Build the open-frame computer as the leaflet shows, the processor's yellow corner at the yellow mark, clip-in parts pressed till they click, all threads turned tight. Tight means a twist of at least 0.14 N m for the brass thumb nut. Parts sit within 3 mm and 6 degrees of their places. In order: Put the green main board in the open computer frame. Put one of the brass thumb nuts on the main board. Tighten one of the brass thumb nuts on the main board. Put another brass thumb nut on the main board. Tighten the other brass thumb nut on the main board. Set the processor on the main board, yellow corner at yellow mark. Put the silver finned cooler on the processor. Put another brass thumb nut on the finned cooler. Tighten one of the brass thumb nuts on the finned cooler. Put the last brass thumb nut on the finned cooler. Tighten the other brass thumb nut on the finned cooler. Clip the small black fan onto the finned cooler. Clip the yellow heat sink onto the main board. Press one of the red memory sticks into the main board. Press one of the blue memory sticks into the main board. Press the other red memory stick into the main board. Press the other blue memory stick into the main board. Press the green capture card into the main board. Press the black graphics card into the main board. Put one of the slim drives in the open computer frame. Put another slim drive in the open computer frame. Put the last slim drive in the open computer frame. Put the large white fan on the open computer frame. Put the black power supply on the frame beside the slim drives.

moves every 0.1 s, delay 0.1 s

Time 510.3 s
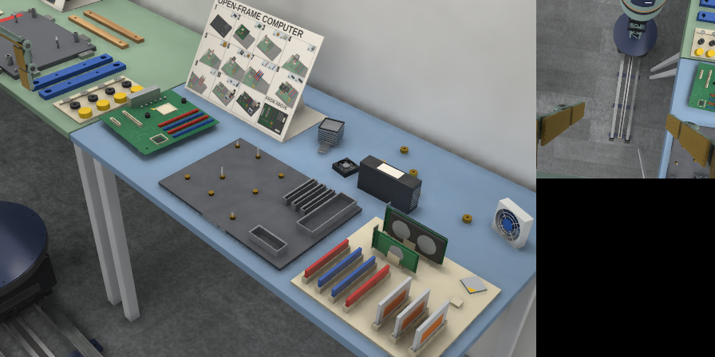C539 R360667518500600500570500571176e304497577

hold
B500500503
B500500512
B500500524
B500500536
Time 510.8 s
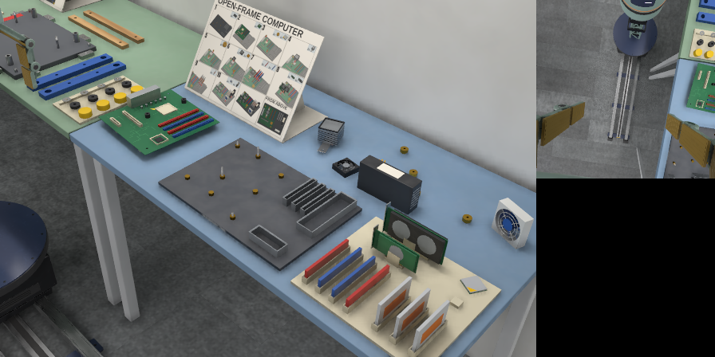C539 R362667520500600500569500573176e304497578

B500500547
B500500557
B500500565
B500500572
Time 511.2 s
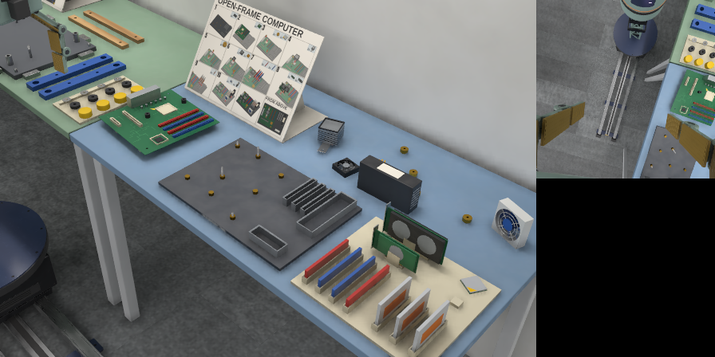C539 R379667540500600500556500583176e313497588

B500500577
B500500581
B500500583
B500500582
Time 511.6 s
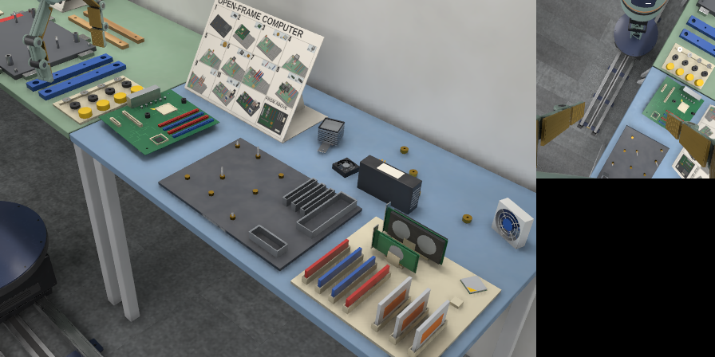C539 R397667572499600499535501594176e322497604

B500500579
B500500574
B500500568
B500500560
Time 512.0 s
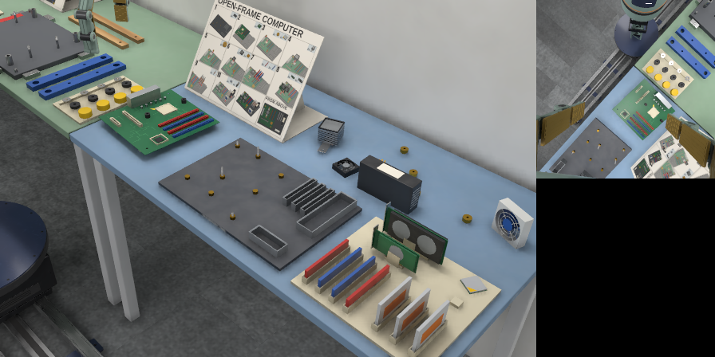C539 R406667601499600499516502599176e326497616

B500500552
B500500541
B500500529
B500500517
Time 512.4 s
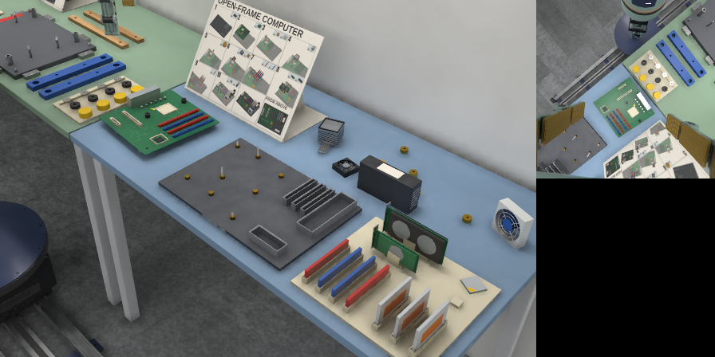C539 R409667623500600499503501600176e327497628

hold
hold
hold
hold
